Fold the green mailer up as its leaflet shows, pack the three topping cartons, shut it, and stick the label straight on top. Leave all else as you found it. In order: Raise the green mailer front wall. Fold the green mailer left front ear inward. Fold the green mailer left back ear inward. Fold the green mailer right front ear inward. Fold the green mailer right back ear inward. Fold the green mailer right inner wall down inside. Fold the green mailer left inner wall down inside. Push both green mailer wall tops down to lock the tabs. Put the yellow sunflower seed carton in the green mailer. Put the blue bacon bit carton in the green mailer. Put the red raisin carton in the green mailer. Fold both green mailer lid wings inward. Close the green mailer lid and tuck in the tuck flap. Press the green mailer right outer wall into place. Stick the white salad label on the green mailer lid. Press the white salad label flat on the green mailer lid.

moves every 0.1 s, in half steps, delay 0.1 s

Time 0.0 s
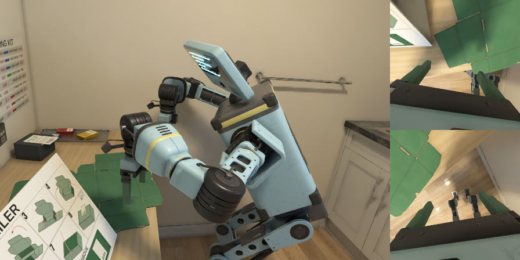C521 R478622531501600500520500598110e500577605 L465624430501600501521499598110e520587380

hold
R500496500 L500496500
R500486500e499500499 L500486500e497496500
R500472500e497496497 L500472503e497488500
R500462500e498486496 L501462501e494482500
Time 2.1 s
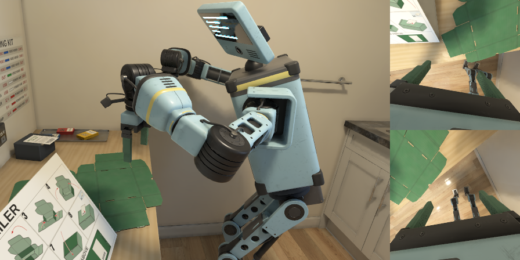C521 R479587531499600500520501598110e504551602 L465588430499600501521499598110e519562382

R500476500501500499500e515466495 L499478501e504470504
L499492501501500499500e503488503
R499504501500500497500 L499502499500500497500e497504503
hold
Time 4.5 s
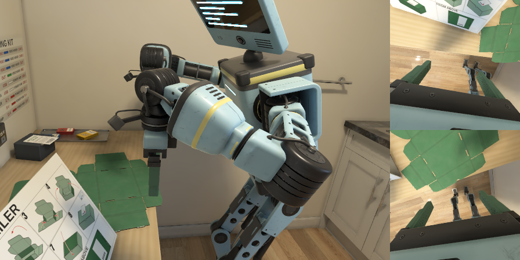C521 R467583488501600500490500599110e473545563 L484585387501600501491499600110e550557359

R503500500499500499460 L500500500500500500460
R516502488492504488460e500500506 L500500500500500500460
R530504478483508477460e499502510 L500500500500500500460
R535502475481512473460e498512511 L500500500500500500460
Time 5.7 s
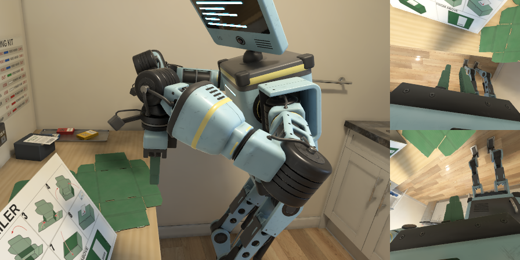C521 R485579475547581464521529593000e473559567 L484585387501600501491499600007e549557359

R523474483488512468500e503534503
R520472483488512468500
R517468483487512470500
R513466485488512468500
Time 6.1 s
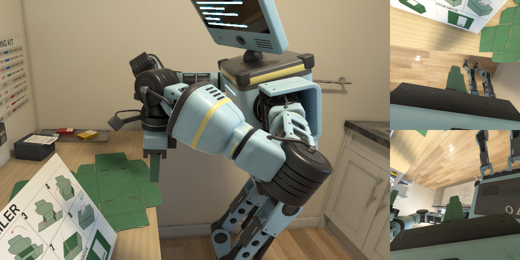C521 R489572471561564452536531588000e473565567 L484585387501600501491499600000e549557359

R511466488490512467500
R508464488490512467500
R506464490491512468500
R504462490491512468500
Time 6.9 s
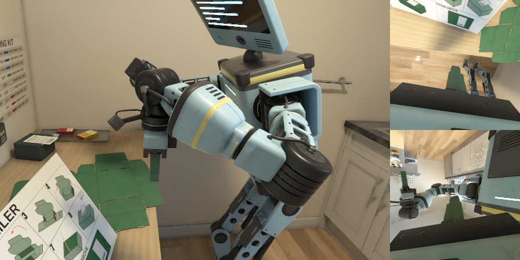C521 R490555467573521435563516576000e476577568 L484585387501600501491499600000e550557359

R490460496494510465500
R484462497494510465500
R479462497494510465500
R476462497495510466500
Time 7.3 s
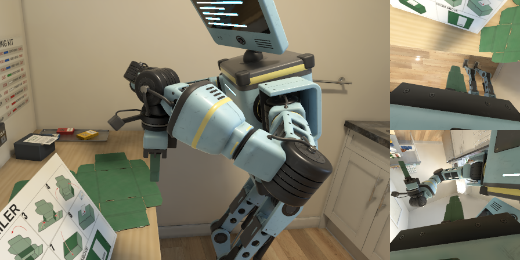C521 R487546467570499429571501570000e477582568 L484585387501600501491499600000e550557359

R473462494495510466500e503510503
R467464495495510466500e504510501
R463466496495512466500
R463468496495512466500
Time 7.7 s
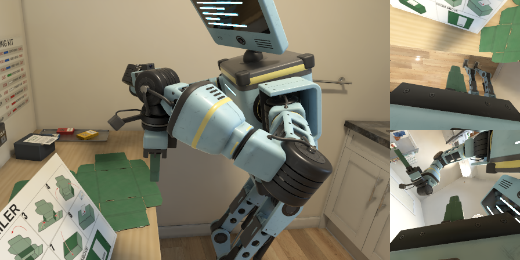C521 R480538466561479424575484565000e478584569 L484585387500600501491499600000e550557359

R460472497498512466500
R454472497498512466500
R452474497495512466500
R450476499495510466500
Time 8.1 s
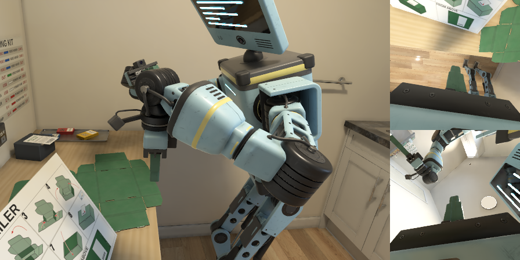C521 R470532465547463420573466559000e479587568 L484585387501600501491499600000e550557359

R449478500498510466500
R446482500498512466500
R445486502497512465500
R444488503497510465500
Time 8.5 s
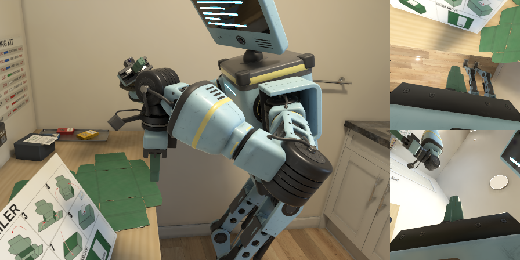C521 R458528465529451418566448554000e480589568 L484585387501600501491499600000e550557359

R442490505497510468500
R442494505497510468500
R447498506497510468500
R466498505497506479500
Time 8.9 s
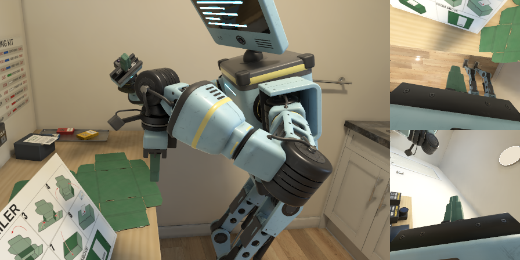C521 R445527467509445417555434551000e481591568 L484585387501600501491499600000e550557359

hold
hold
R500500500
R494500500500502497500
R473502503499506486500
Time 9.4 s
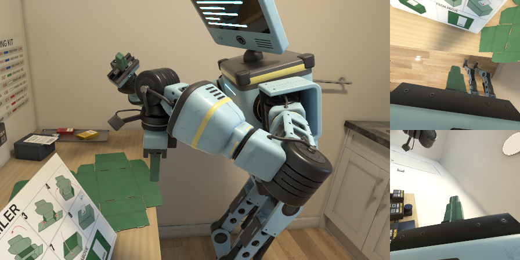C521 R444526467507444418553432551000e481591568 L484585387501600501491499600000e550557359

R451504507497508473500
R438506512495510466500
R440508513495510466500
R440512513495510466500
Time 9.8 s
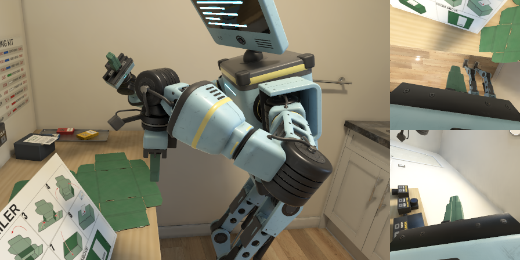C521 R433527469490442419541424549000e482592568 L484585387501600501491499600000e550557359

R439514515495510466500
R440518516494510465500
R442522518494510465500
R443526519495510466500
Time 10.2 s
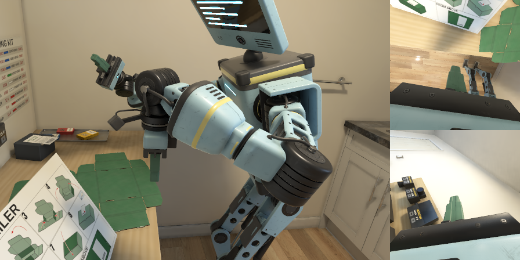C521 R419531472469444423524417550000e482593568 L484585387501600501491499600000e550557359

R444526520494510468500
R446530519492510466500
R449534519494510465500
R449536521494510465500
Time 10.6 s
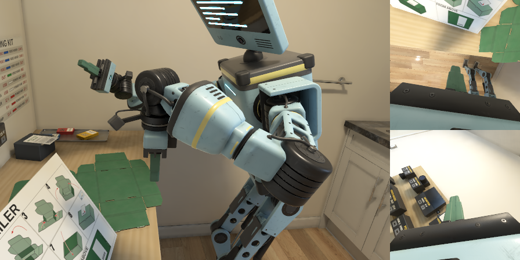C521 R407537476450451428505416553000e483594568 L484585387501600501491499600000e550557359

R450540523494510468500
R452544524494510468500
R455544524494510465500
R459546525494512465500
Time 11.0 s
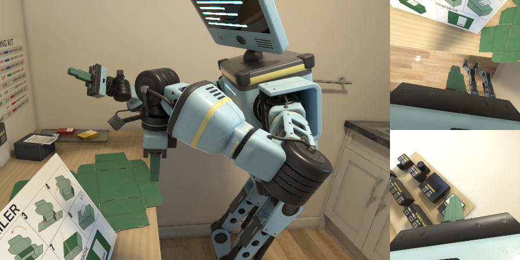C521 R396547481434463435488419558000e483595568 L484585387501600501491499600000e550557359

R462548525494512468500
R465552525494510468500
R467554525495510466500
R470556524495512466500
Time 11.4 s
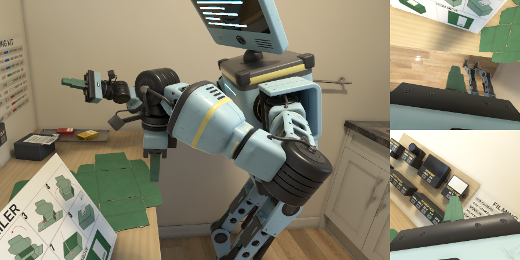C521 R388558487421479442473427563000e484596569 L484585387501600501491499600000e550557359

R472556526492512466500 L496504504500498500500
R477558525494512468500 L472522529499492499500
R480560525495512466500 L448542555497484497500
R482564527495510466500 L439552569494482497500
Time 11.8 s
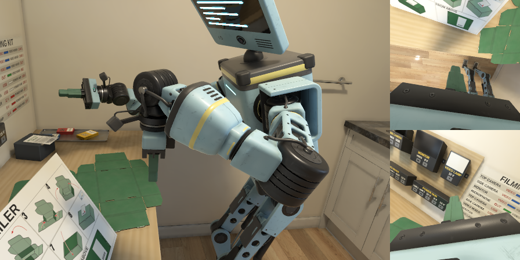C521 R382571492413498450462439569000e484597568 L480588391501600500486500599000e542560361

R486562525494510468500e505510494 L440550573491482498500e421514534
R492564527495512466500 L445546574489482501500e424498537
R497562524495512466500 L449544575489482503500e426498541
R499562526495512466500 L452546581488484505500e426506547
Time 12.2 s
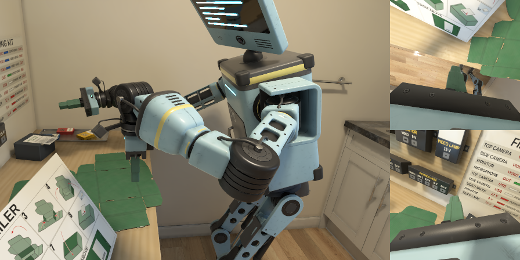C521 R380585498412519457453453575000e485599567 L467599407503600493472507596000e524562369

R503568524495512466500 L452546583486486506500e428502551
R506562524497512468500 L448546577488486516500e438504552
R511564523498510466500 L443552570490488523500e452518548
R514562523498510466500 L442554559492494530500e464526540
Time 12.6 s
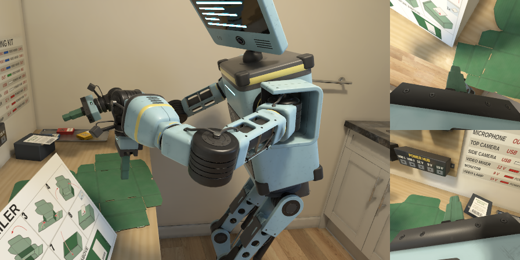C521 R381599504416540464450468581000e486600567 L456610425496599484461513591000e510564381

R517562523497512465500 L439556553495500536500
R521560521497514465500 L439552550496506537500
R524556521497512468500 L443544549498510536500
R527558521500512467500 L449540551498516533500
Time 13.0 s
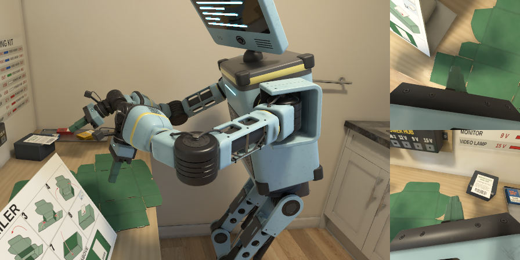C521 R385613508426560470451483586000e487601567 L442621437471594480459507591000e505571388

R530556524500512467500 L456538552497522530500
R534550522500512467500 L465532549500526527500
R534548525500514467500 L474532544500530521500
R531540522501514472500 L485530538499532513500
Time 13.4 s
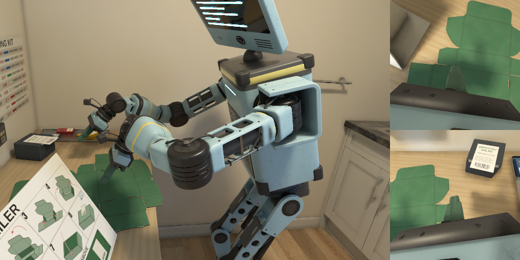C521 R392625514440576475457495590000e488602566 L433629448449585486474500596000e503577393

R527532518503512476500 L494526527500528506500
R515516510502506486500 L499516513501516501500
R504504504 L501506501501506501500
hold
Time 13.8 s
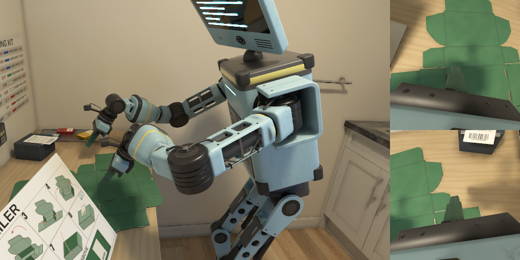C521 R396630517451585480463501593000e488602566 L432634453444583495490500599000e504579393

hold
R501516501 L503512473500492497500
R503532503 L505526443500484497500
R504540504 L507532432500482497500
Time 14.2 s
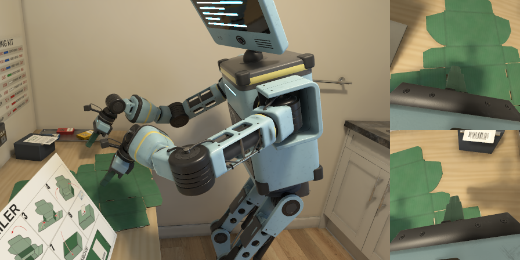C521 R397633517451585480463500593000e489604566 L432636449445583493486500599000e507580390

R504536504500502500500 L508530434501484499500
R504536504 L508530434501484499500
R504538501 L509530433500482497500e523500477
R506538503 L507530432500482497500
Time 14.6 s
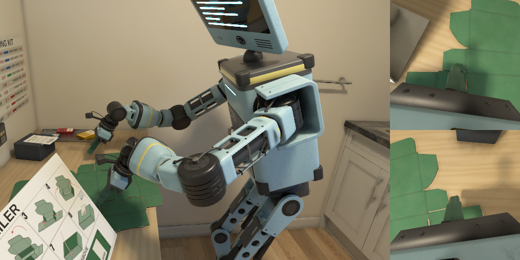C521 R398641518451585480464500593000e491607566 L434643434448584486473499596000e512581384

R504534504 L506526439500484497500
R503522503503502500500 L506518463
hold
R500498500500500500500 L500500500
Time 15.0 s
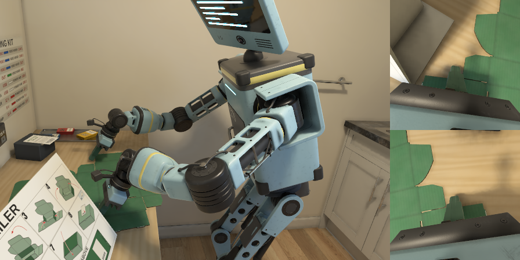C521 R398647518450585482464499593000e492608566 L435647424450585482465500594000e515582382

hold
hold
R500502500 L500502500
R500504500 L500504500
